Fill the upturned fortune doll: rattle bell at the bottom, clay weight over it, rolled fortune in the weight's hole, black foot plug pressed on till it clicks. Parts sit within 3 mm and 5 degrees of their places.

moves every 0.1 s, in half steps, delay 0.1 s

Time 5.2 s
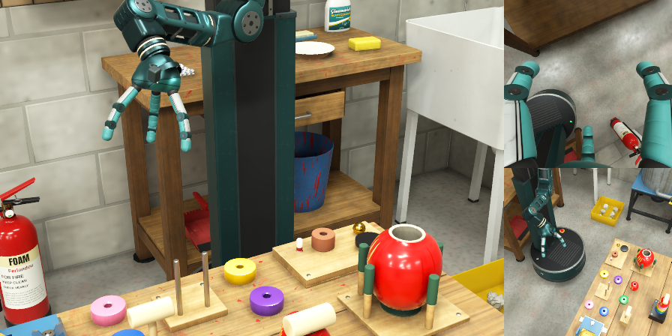C524 R448619549483593466410500544148t500416653i573542653m427542653e491578618

hold
R513498501499502496500t500506500i495497500m505497500
R536498502498504490500t500512500i490494500m510494500
R563496503496508481500i490494500m510494500
R584496505495512475500t500509500i491495500m509495500
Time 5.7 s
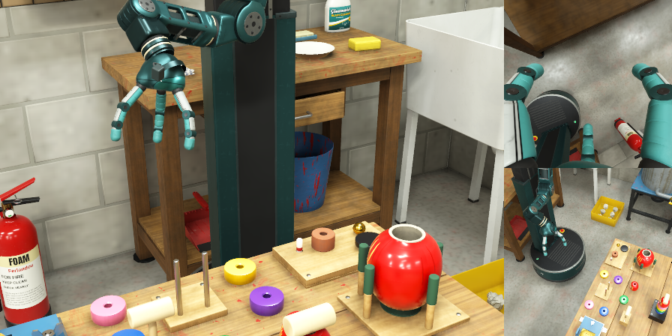C524 R453619549487593465411505546135t500424653i566538653m434538653e493578619

R597494506494512470500t500506500i491495500m509495500
R601494505494512470500t500505500i491495500m509495500
R600494504494514470500t500505500i491495500m509495500
R601494505493514469500t500507500i491495500m509495500
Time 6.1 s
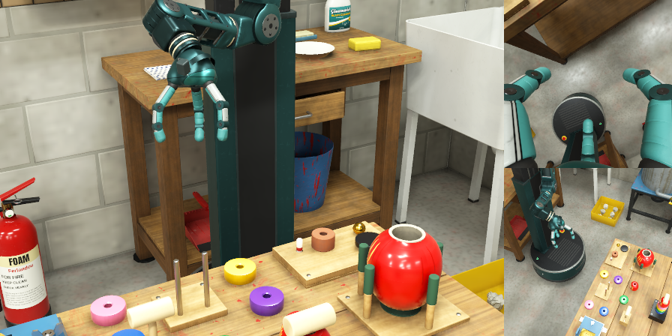C524 R473617550502592462419524553113t500433653i555532653m445532653e501581626

R599494506494512467500t500508500i490495500m510495500
R599494506494512467500t500508500i490494500m510494500
R598496505493514469500t500508500i490494500m510494500
R599496506493514469500t500508500i490494500m510494500
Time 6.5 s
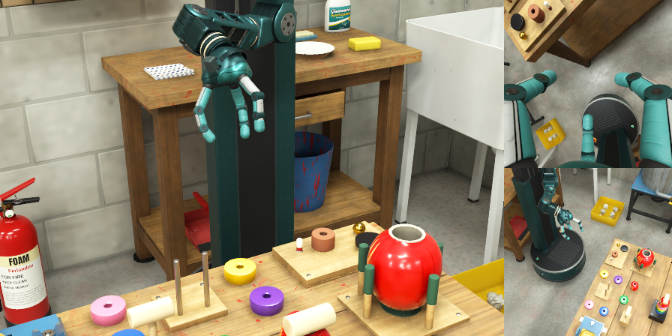C524 R494616550519588457432543559090t500442653i544525653m456525653e511582634

R599496506493512469500t500508500i490494500m510494500
R601494505493512469500t500508500i489494500m511494500
R588494504493512473500t500511500i489494500m511494500
R571496504495510479500t500512500i489493500m511493500
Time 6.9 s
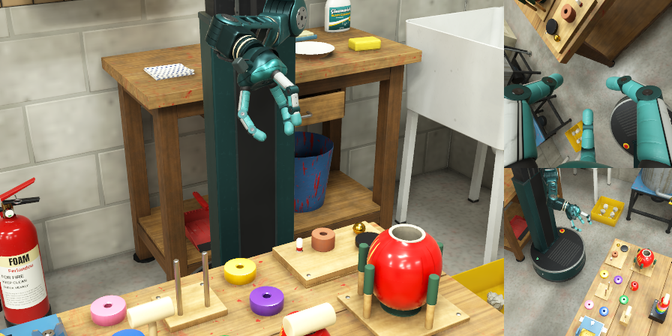C524 R514615550532581450449559562066t500452653i532519653m468519653e518582646

R546498502497506485500t500512500i489494500m511494500
R520500501t500513499i495497499m505497499
Rt500513499i496498499m504498499
Rt500507499i498499499m502499499
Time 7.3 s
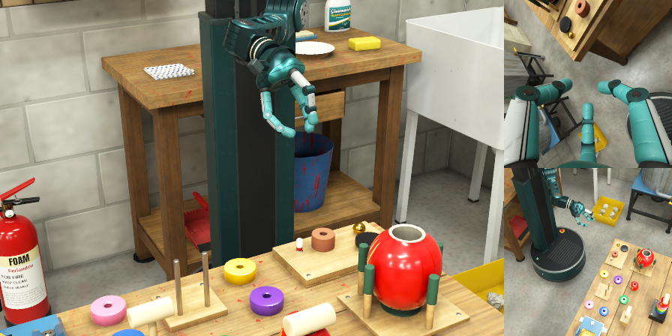C524 R522614551537577448456564563039t500467653i522513653m478513653e520580652

Rt500506497i487493495m513493495
Rt500502500i499499500m501499500
Rt500503501
Rt500501502
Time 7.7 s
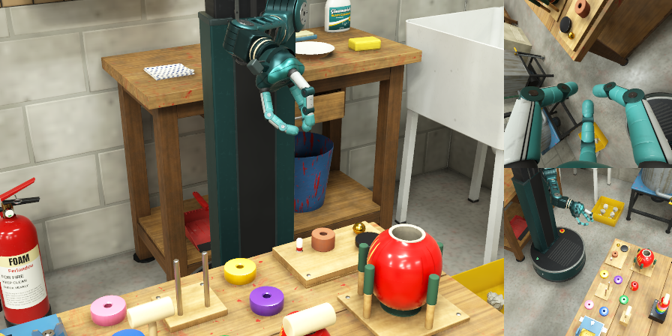C524 R522614551537577448456564563025t500474651i516509651m484509651e520581652

Ri501501501m499501501 B504500500
Rt500509496i487493494m513493494 B515500500
Rt500502500i501500500m499500500 B530500500
B545500500
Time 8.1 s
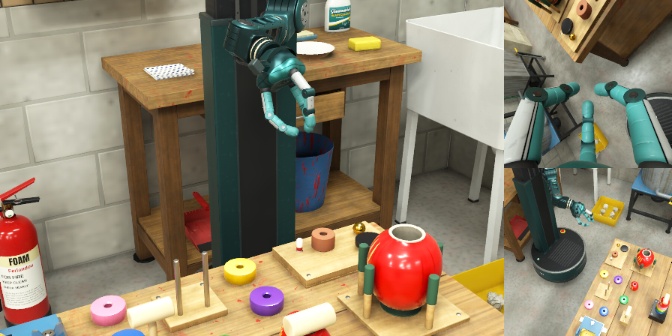C524 R523614548537576447456565562019t500479651i514508650m486508650e520581650

B555500500
B559500500
B558500500
B551500500
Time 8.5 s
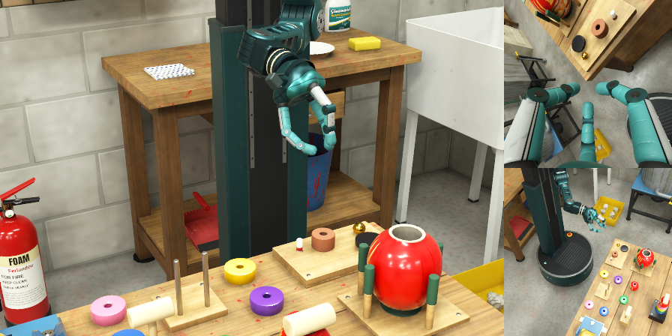C524 R531615526537577448456564563029t500477652i520511652m480511652e527581631

B540500500
B524500500
hold
hold
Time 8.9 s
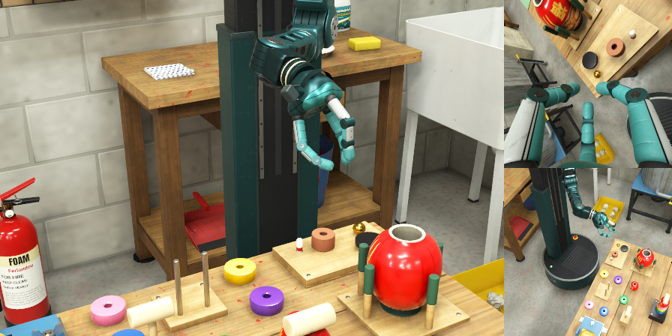C524 R536615512537577448456564563029t500477652i520511652m480511652e533581615

hold
hold
hold
hold
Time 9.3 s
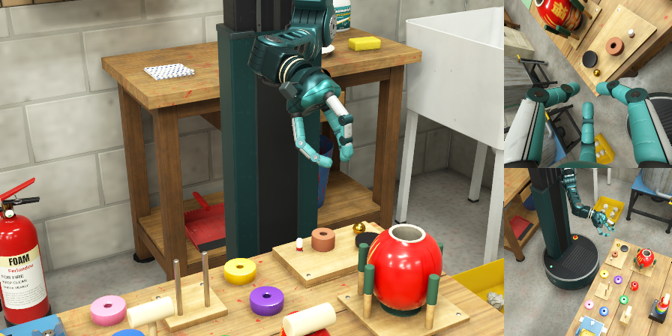C524 R536614514537577447456564563029t500477652i520511652m480511652e533581615

R506510491505494507500
R508518487508486511500
R510522483513478518500
R510522483515476521500
